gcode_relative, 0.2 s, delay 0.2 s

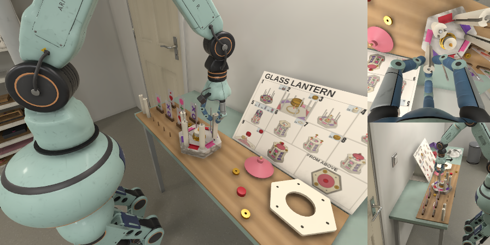R 408 -157 152, 0 0 -100, 24 97 0, 17, tips 0 -16 146, 15 8 145, -14 7 146. Base. Camera 28 -536 513, 44 69 -58, 81 -58 -7

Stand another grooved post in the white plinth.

G91 G1 X0.2 Y-0.3 Z-3.4 A0.0 B0.0 C0.0 S1.8
